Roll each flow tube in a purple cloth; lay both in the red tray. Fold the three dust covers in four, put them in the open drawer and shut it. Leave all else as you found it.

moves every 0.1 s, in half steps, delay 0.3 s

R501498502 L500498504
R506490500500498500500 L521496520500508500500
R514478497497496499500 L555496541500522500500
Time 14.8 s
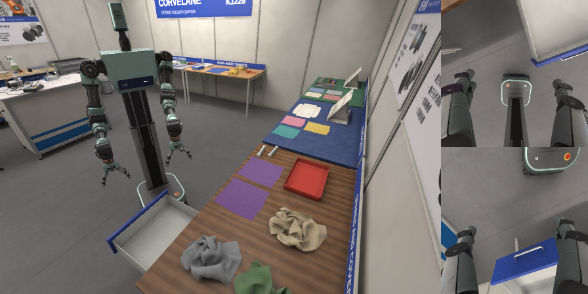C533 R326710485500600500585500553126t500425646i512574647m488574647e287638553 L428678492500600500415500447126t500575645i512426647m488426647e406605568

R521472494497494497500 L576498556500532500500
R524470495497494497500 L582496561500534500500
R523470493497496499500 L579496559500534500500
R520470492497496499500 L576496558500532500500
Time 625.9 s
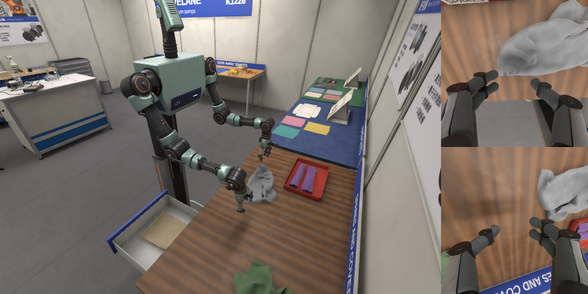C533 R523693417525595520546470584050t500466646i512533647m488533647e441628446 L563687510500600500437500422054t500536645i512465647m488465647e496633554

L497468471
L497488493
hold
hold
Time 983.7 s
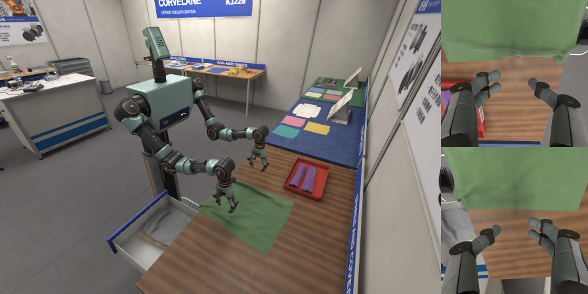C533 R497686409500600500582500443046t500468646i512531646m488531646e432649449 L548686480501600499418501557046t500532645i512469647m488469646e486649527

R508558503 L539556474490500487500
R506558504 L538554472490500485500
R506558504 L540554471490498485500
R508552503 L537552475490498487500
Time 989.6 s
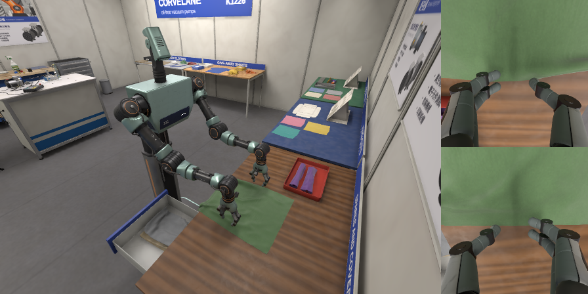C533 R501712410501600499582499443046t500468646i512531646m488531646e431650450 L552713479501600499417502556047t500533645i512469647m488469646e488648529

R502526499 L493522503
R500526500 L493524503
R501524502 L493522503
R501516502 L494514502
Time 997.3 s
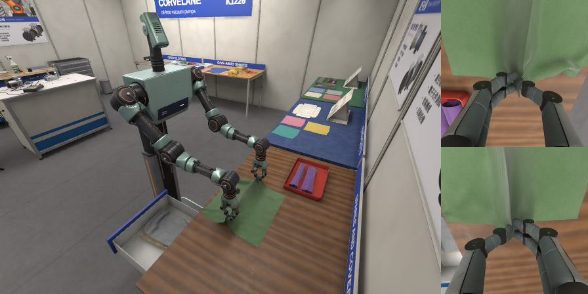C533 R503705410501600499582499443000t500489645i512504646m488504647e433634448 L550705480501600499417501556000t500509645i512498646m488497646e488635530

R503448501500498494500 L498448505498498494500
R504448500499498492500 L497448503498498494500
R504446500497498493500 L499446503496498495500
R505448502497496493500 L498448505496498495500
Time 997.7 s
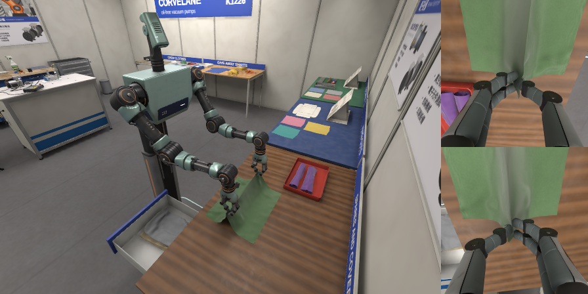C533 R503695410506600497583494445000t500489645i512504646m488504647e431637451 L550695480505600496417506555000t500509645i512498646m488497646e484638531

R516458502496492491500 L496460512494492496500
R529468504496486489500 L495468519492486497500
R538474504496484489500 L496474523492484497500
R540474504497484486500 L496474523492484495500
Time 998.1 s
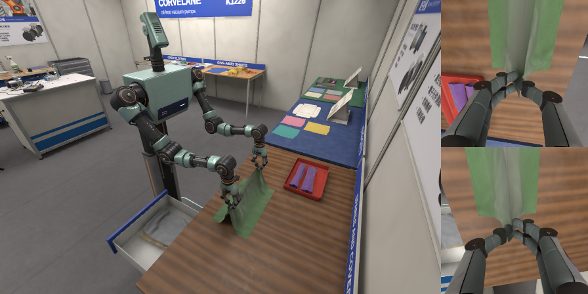C533 R505684410512599496584488447000t500489645i512504646m488504647e430637453 L550684481509599494416511554000t500509645i512498646m488497646e482639532

R539472502497484486500 L496474523492484495500
R537472503495484487500 L494474524492484495500
R537472503494484485500 L495472521492484497500
R537474503496484484500 L495474521492484497500
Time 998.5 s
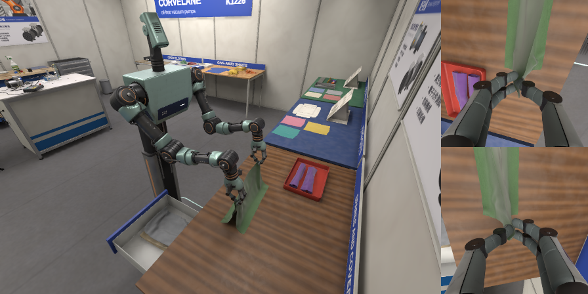C533 R513678410521598495588479457000t500490645i512503646m488503647e433635453 L550677485513599489411517543000t500509645i512498646m488497646e480642536

R537474503497484486500 L495474521492484495500
R537474503495484487500 L493476522492484495500
R541480506493484488500 L495480519492484497500
R543486511491484488500 L494486517491484499500
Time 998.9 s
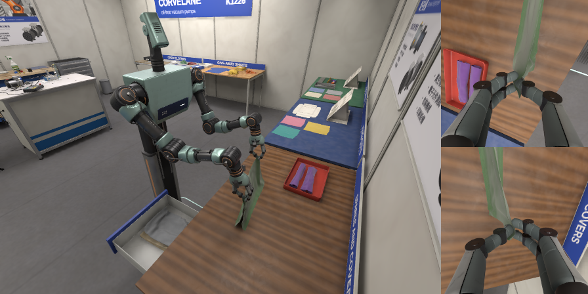C533 R522672411532595495590468469000t500490645i512503646m488503647e436633452 L549672490518597485407522531000t500509645i512498646m488497646e478645540

R544488513489484489500 L494488517491484499500
R543488511488484492500 L494490517490482497500
R545488510488484492500 L492490514490482497500
R546490512489484489500 L491490514491484499500
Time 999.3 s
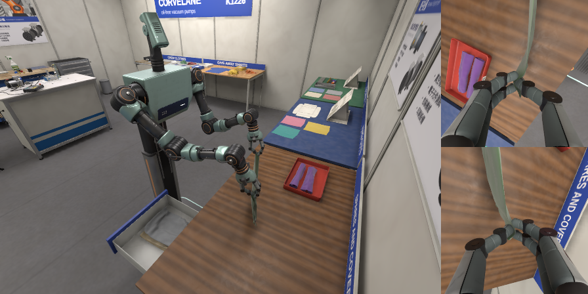C533 R532668412541591495589459482000t500490645i512503645m488502646e439629452 L549668494523595481405526517000t500509645i512498646m488497646e476647545

R543490511489486489500 L493488516491484499500
R543488511489484489500i500483491 L493488516490482497500
R543488511489484489500 L493490516490482497500
R540488510490486491500 L492490514491484499500
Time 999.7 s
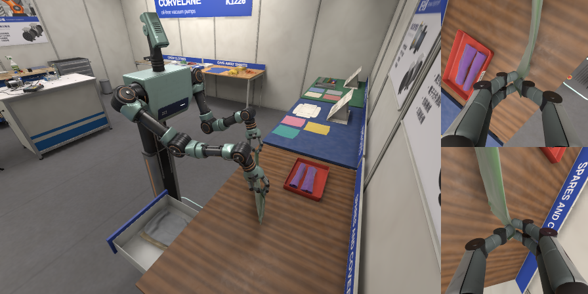C533 R543666414548588493588452496000t500490645i512503645m488502646e443625453 L548666497527594477404528503000t500509645i512498646m488497646e474649550

R524492506493492494500 L495494508
L497496503497498499500
R496498500
hold
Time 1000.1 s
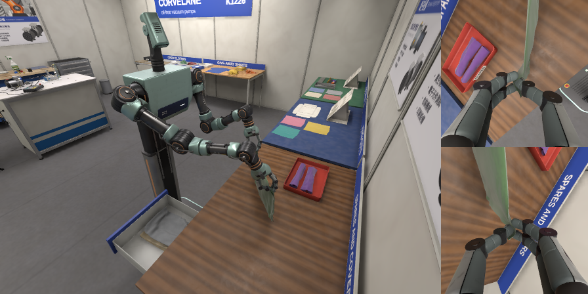C533 R553664417555583492584446510000t500490645i512502645m488502646e448620452 L547664500531592475405529488000t500509645i512498646m488498646e472650555

hold
hold
hold
R496498500
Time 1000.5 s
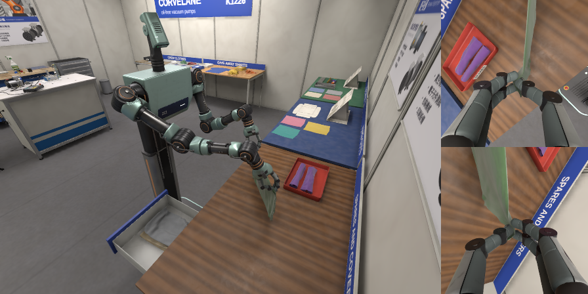C533 R554664417556583491583445512000t500490645i512502645m488502646e448619452 L547664500532591474405529487000t500509645i512498646m488498646e472650556

hold
R496496500500498500500
hold
hold
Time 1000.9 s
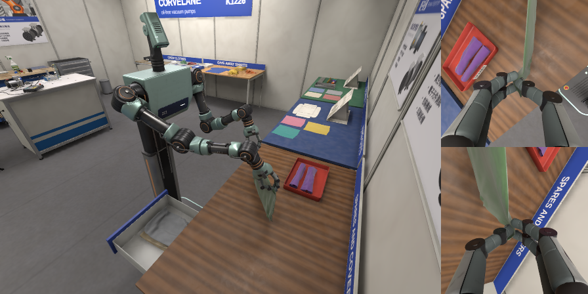C533 R554664417556583491583445512000t500490645i512502645m488502646e448619452 L547664500531591474405529487000t500509645i512498646m488498646e472650556

hold
hold
hold
hold
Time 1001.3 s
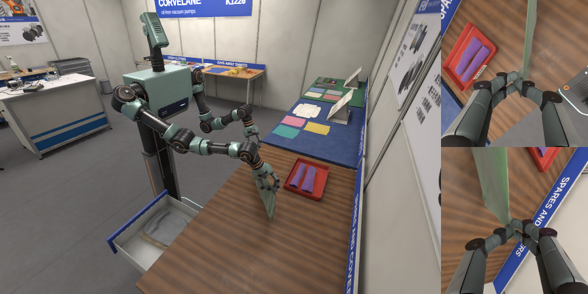C533 R554664417556583492583446512000t500490645i512502645m488502646e448619452 L547664500531591474405529487000t500509645i512498646m488498646e472650556

hold
hold
hold
hold
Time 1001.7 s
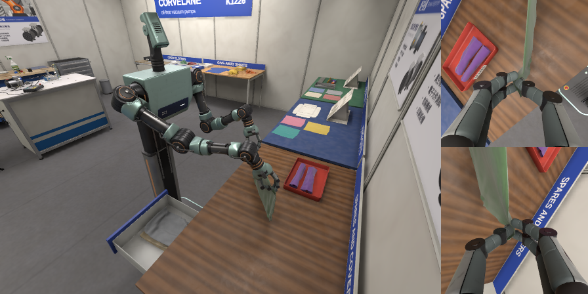C533 R554664417556583492583446512000t500490645i512502645m488502646e448619452 L547664500531591474405529487000t500509645i512498646m488498646e472650556

hold
hold
hold
hold
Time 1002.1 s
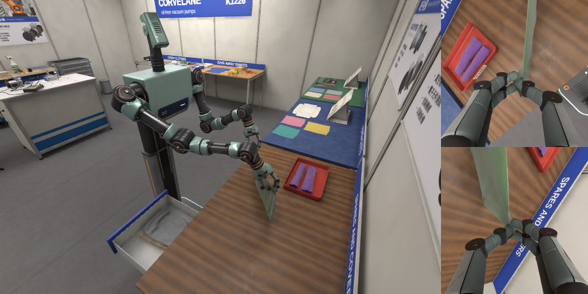C533 R554664417556583492583446512000t500490645i512502645m488502646e448619452 L547664500531591474405529487000t500509645i512498646m488498646e472650556

hold
hold
hold
hold
hold
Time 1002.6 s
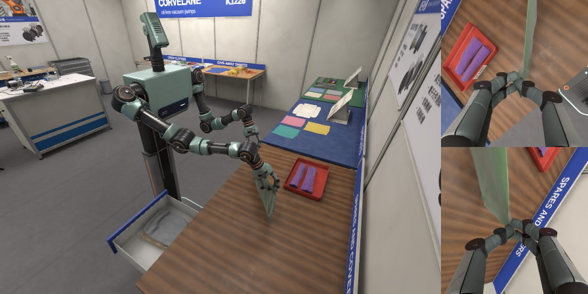C533 R554664417556583492583446512000t500490645i512502645m488502646e448619452 L547664500531591474405529487000t500509645i512498646m488498646e472650556

B502500500
B511501500
B524502500
B536503500
B541503500
B539503500
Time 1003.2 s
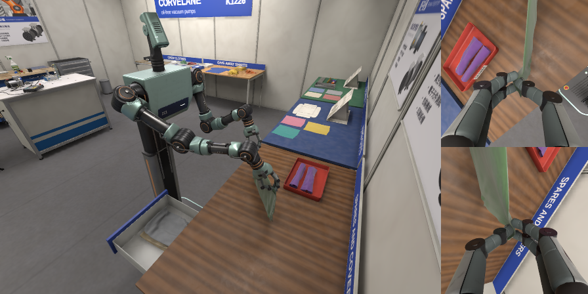C533 R555663416556583492583445512000t500490645i512502645m488502646e449619451 L547663500532591474405529487000t500509645i512498646m488498646e473650555

B529503500
B514502500
hold
hold
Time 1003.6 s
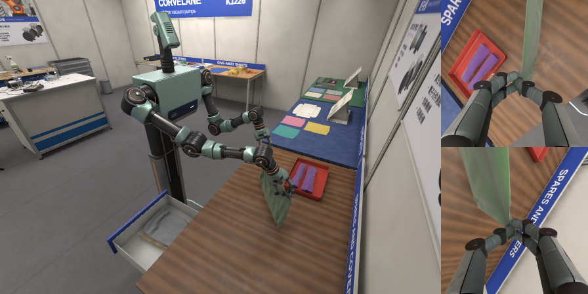C533 R571665407555583492583446512000t500490645i512502645m488502646e464619442 L564665490531591474405529487000t500509645i512498646m488498646e488650546

hold
hold
hold
hold
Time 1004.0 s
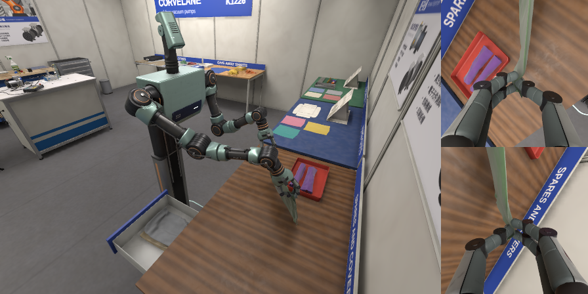C533 R573663407556583492583445512000t500490645i512502645m488502646e466620442 L565663490532591474405529487000t500509645i512498646m488498646e490651545

hold
hold
hold
hold
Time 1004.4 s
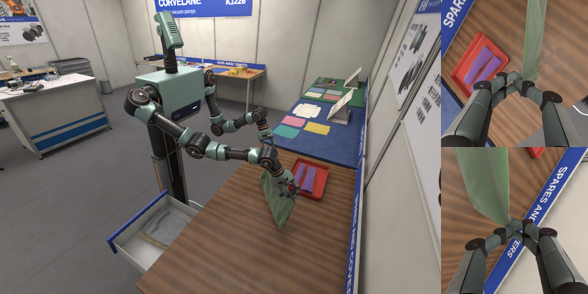C533 R574664405555583492583446512000t500490645i512502645m488502646e467619441 L566664489531591474405529487000t500509645i512498646m488498646e491650545

hold
hold
R493510498 L495510498501500504500
R485522499499500503500 L487522501501500508500
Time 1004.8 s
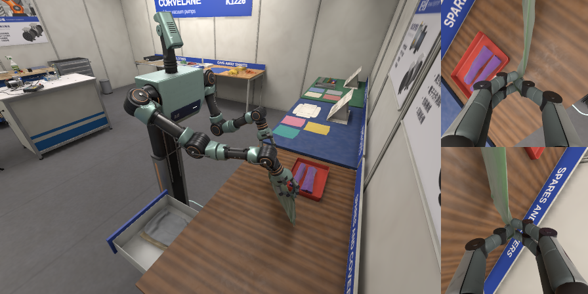C533 R573663406556583492583445512000t500490645i512502645m488502646e467619441 L565664490532591474405529487000t500509645i512498646m488498646e491650545

R483526500 L484526502502500510500
R486526501499502503500 L484524502502500510500
R486528501497502503500 L485526499502502512500
R485526499497500503500 L485526499502502510500
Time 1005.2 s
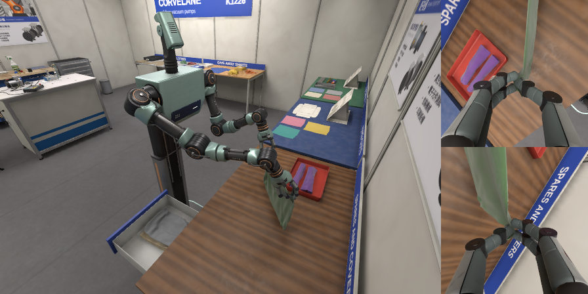C533 R572667406555583492584446512000t500490645i512502645m488502646e466620441 L565667489528592474404526487000t500509645i512498646m488498646e490650545

R480524499500500504500 L482524498501500508500
R474524499500500504500 L476524499501500508500
R471522498500500504500 L473522498500502506500
R471522498500500504500 L471522498500502506500
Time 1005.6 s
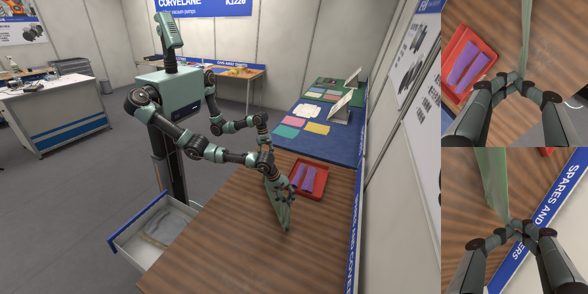C533 R569673406553584490585449513000t500490645i512502645m488502646e465622442 L562673490521595476402519489000t500509645i512498646m488498646e490651545

R473520498500502504500 L474524499500500506500
R473524498500502504500 L474524499500500506500
R475524497500500504500 L473524498498500507500
R473524498500500504500 L475522497498502507500
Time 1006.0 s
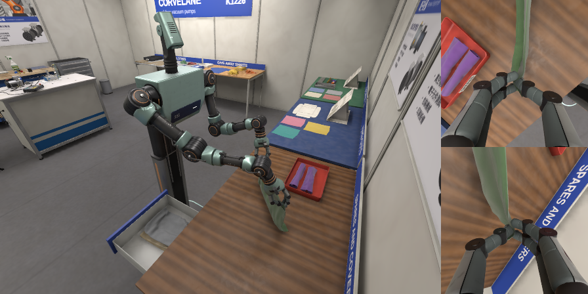C533 R564678405550586490587452512000t500490645i512502645m488502646e462626443 L556678489515596476401513489000t500509645i512498646m488498646e486651545

R473522498498500505500 L476522499500502506500
R474522499498500505500 L474522499500500506500
R474522499500500504500 L474522499500500506500
R473522498500500504500 L473522498500502506500
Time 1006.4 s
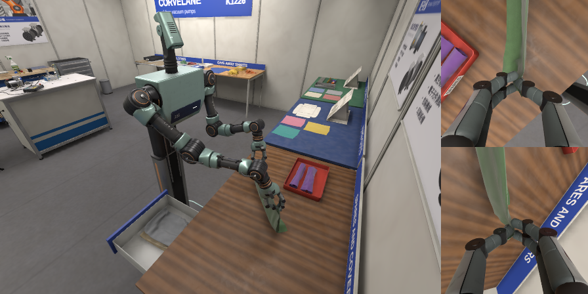C533 R559684405546588490588455512000t500490645i512502645m488502646e459629444 L551684488510596476401508490000t500509645i512498646m488498646e482652545

R473522498501500504500 L473522498498502507500
R473522498501500504500 L474524499498500507500
R474520499 L476522499498500507500
R474520499503500501500 L476522499498500505500
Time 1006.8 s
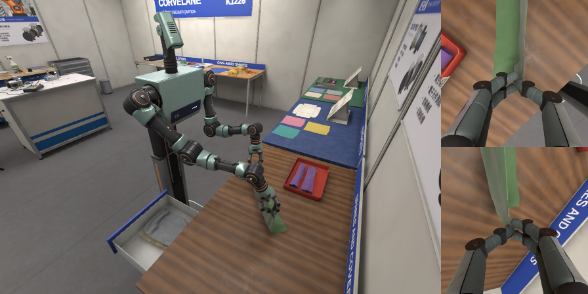C533 R553690404543590489590458512000t500490645i512502645m488502646e456632445 L546690488505597476401503490000t500509645i512498646m488498646e478653545

R473522498503500503500 L474520499498502505500
R473522498 L474520499498502505500
R476520499501500502500 L476522499498500505500
R473522498503500503500 L474522499498500507500
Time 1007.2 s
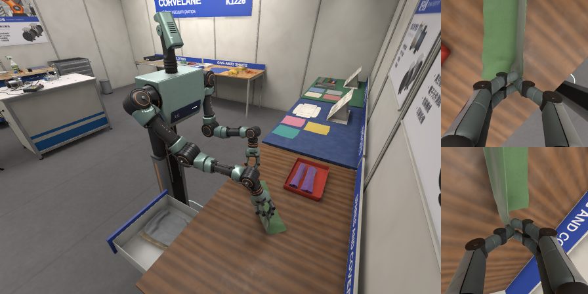C533 R548695404541590490591460511000t500490645i512502645m488502646e452635445 L540695488500597475400498491000t500509645i512498646m488498646e475653546

R473522498503498503500 L476520499498500507500
R473522498 L476522499498502507500
R476520499501500502500 L474522499498502505500
R478518498501500504500 L476520499498500505500
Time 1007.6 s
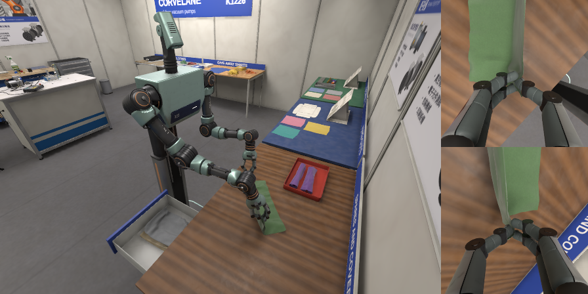C533 R542700403539592492592462511000t500490645i512502645m488502646e449638445 L535700487495596474401493491000t500509645i512498646m488498646e472653547

R485510499 L485512499
hold
L498498501
hold
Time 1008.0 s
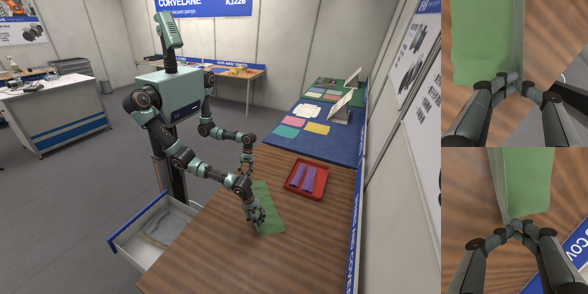C533 R537705403537592493592463511000t500490645i512502645m488502646e446640444 L530705487491596472401488492000t500509645i512498646m488498646e469653547

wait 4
R500498500
hold
hold
hold
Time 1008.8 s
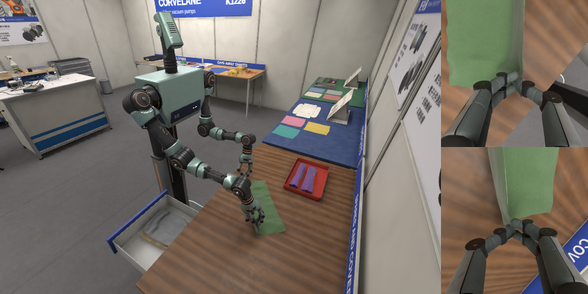C533 R537706403537593493593464511000t500490645i512502645m488502646e446640444 L529706486490596472401488492000t500509645i512498646m488498646e469653547

R487504501502500499500 L489504500499500503500
R478512500 L480512499498500505500
R476514499501500502500 L476516499498502505500
R476514499 L474516499498502505500
R476514499503500501500 L476514499498500505500
